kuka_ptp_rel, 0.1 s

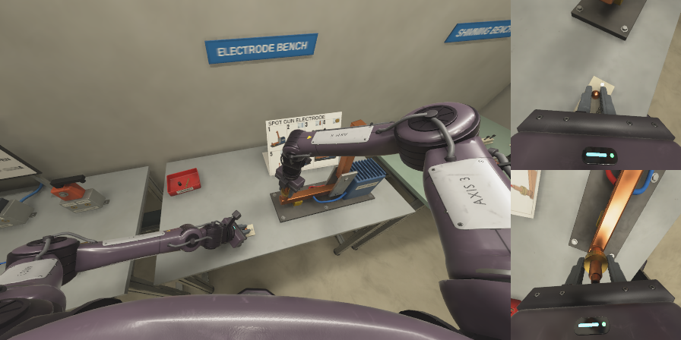R joints 97 15 -130 77 -53 14 -160, 541 -117 137, 1 0 -100, -72 -70 -1, 41. L joints 33 47 -87 101 -7 -24 -128, 411 53 25, 41 -49 -77, -76 -64 0, 15. Torso joints 937. Base. Head 2 50. Camera 133 3 764, 64 2 -77, 3 -100 0

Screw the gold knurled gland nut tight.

R: PTP_REL {A1 -0.26, A2 0.13, A3 0.46, A4 -0.16, A5 -0.42, A6 -0.24, A7 1.65}
R: GRIP(30.6)
L: PTP_REL {A1 0.21, A2 0.38, A3 0.19, A4 0.75, A5 -0.44, A6 -0.35, A7 0.31}
L: GRIP(0.0)
